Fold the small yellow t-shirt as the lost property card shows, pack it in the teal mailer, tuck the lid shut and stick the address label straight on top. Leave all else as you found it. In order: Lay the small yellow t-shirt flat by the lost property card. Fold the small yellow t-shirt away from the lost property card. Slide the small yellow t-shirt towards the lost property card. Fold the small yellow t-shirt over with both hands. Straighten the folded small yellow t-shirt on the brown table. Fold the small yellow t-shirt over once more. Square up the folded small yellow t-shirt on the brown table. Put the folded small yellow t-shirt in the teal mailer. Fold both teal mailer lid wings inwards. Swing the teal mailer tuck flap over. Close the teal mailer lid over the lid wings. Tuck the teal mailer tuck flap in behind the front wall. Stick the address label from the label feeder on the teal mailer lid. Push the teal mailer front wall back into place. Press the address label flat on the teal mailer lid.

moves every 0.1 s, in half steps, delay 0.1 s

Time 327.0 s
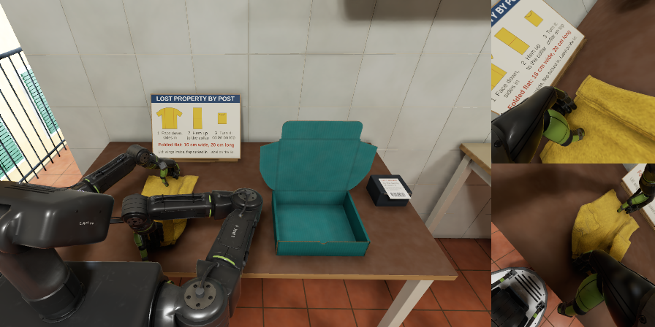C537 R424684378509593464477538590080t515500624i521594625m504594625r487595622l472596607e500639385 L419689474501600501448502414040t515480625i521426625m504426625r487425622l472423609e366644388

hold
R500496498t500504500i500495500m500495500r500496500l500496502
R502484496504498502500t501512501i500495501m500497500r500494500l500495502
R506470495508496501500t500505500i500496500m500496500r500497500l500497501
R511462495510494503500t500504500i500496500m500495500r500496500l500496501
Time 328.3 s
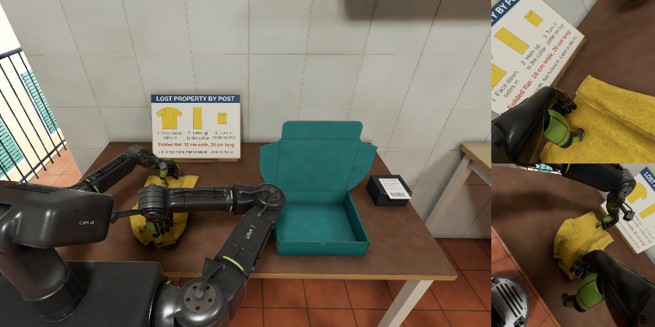C537 R435669381506598482466519592045t515516624i521577625m504576625r487577622l472581609e516631379 L419690474501600501448502414040t515481624i521426625m504426625r487425622l472423609e366644388

R553488528510494503500t500504500i500495500r500495500l500496500
R543492523508494501500t500504500i500495500m500495500l500496500
R532496519506496501500t500502500i500498500m500499500l500495500
R517498510t501514497i500493498m500496499l500496500
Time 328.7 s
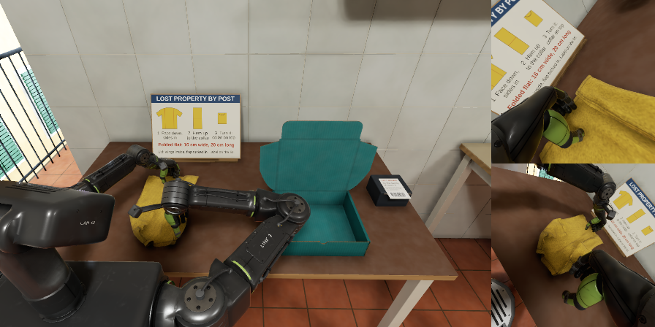C537 R447666388504600491460510591033t515522624i521570625m504570625r487570622l472575609e530632371 L419690474501600502448502414040t515481624i521426625m504426625r487425622l472423609e366644388

Rt500502500i500499500m500499500 Lt500500501
Rt500509498i500495499m500497499
Rt499495501i500503501m500501500
hold
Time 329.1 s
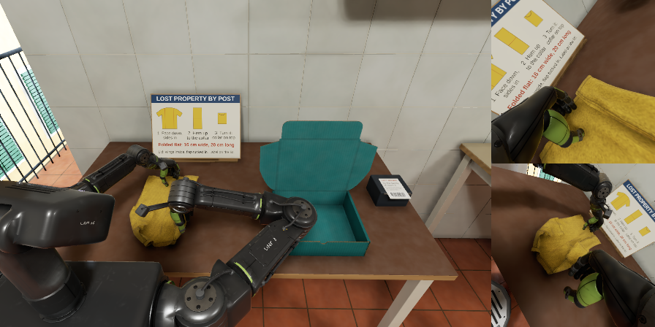C537 R450666390504600492459509591023t516529624i521566625m504568625r487569622l472571609e533633368 L419690474501600502448502414040t515481625i521426625m504426625r487425622l472423609e366644388

Rm500501501
R492500505 L498494498t500492499i500502500m500502500r500506500l500506500
R482500518500498502500 L496480496502502498500t502478495i500510499m500505499
R469500532502496502500e478498519 L491466495504506498500t503464487i500518496m500510497
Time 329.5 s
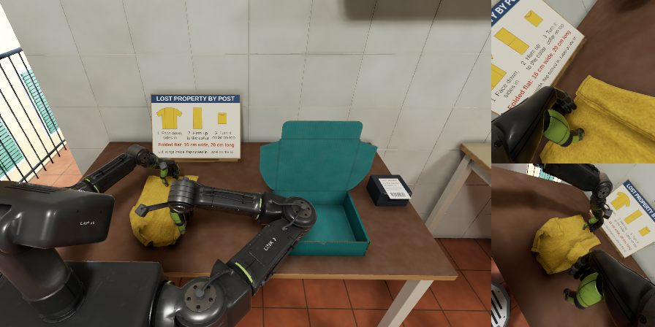C537 R449666390504600492459509591027t515526624i521568625m504568625r487569622l472571609e532633369 L419689474501600501448501414039t515480625i521426625m504426625r487426622l472424609e366644388

R457500547504496502500 L487458495504508498500t505459480i500523493m500514496r500504500l500504500
R450500556504496504500 L483460494504512496500t503476488i500516495r500505500l500505500
R459502545504496502500 L481472496502512498500t498526509i500491503m500496502r501500500l501500500
R478500521 L488488497m500492504r500498500l500498500
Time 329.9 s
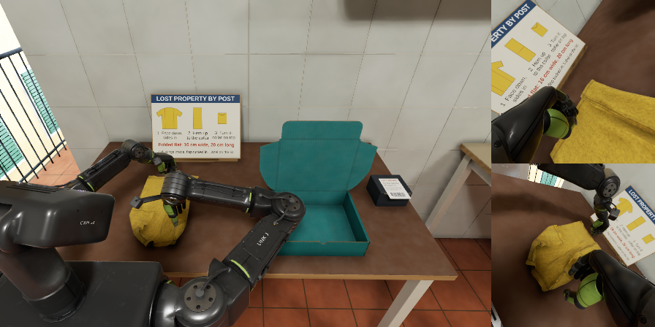C537 R441666400502600494456506590028t515526624i521568625m504568625r487569622l472571609e525633374 L417682473503600504443505418000t517446614i521440622m504439622r487433622l472431609e362642388

R494498503 L498494496r500497500l500497500
hold
hold
hold
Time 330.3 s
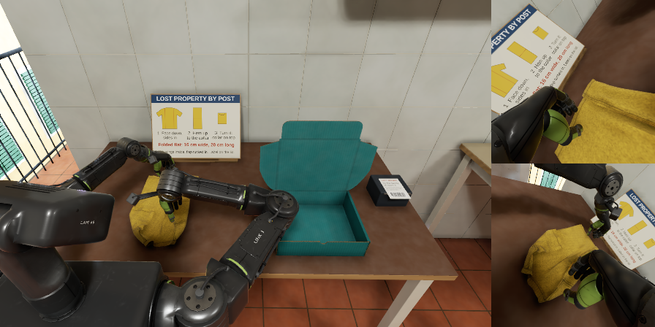C537 R438667403502600495455505589028t515526624i521568625m504568625r487569622l472571609e523633376 L415680473503600504441505419026t515473624i521432625m504432625r487431622l472429609e361642388

hold
R498498498 L496498496 B500500498
R496498496500498500500 L491496495500498500500 B501501496
R493498495500496500500 L487496493 B502502494
R489498495500496500500 L483498492500496500500 B502503491
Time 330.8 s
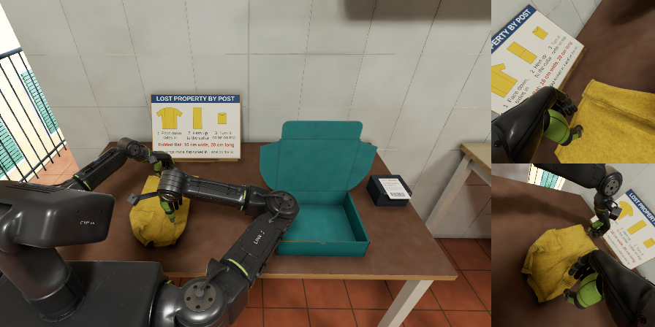C537 R439667403502600495456505589028t515526624i521568625m504568625r487569622l472571609e523633375 L416680473503600504441505419028t515474624i521432625m504432626r487431622l472429609e360642388

R487498495500496500500 L479500490500496500500 B503504489
R487498493500494500500 L473498489500494500500 B503504487
R487498493500494500500 L471498489500494500500 B504504485
R485498494500494500500 L468498485500494500500 B504505483
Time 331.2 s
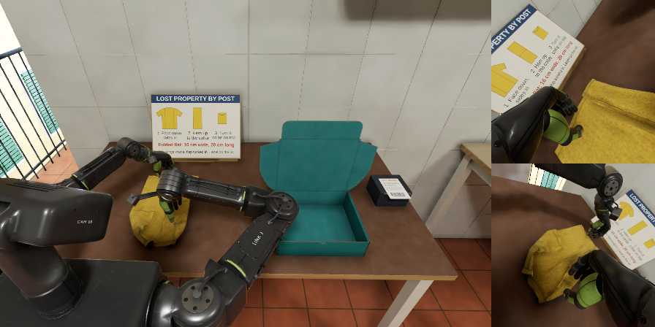C537 R438667403502600495455505589028t515526624i521568625m504568625r487569622l472571609e523634374 L415680473503600504441505419028t515474624i521432625m504432626r487431622l472429609e356643391

R483498492500492500500 L466498486500492500500 B505506481
R481498490500492500500 L462498484500492500500 B505506480
R481498490502492500500 L460498484500492500500 B505506479
R481498490502490500500 L458498485500492500500 B506506478
